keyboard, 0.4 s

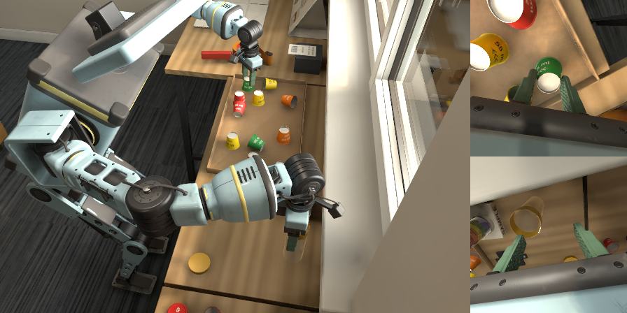R 138 829 528, 0 100 1, -17 1 -99, 78. L 52 957 1311, -1 100 0, -53 0 85, 39. Base. Camera 1002, 0 73 68, 100 0 0

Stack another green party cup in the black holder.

L> r48 s8 x1
